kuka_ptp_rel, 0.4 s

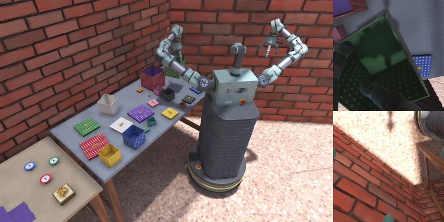R joints 146 61 -117 91 -123 148 59, 399 -420 1126, 0 0 -100, 0 100 0, 142, tips 0 -82 147, 71 41 147, -71 41 147. L joints 136 55 -110 93 -114 136 -45, 439 359 1098, 0 0 -100, 85 -52 0, 92, tips 0 -33 130, 53 -31 154, -59 -33 153. Torso joints 257. Base. Camera -1245 589 1936, 76 -6 -64, -9 -100 -1

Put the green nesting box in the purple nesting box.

R: PTP_REL {A1 -0.03, A2 0.00, A3 -0.03, A4 -0.08, A5 0.00, A6 -0.03, A7 -0.06}
L: PTP_REL {A1 3.41, A2 -2.81, A3 -13.51, A4 -22.72, A5 -2.49, A6 0.71, A7 -32.79}
L: GRIP(114.6)
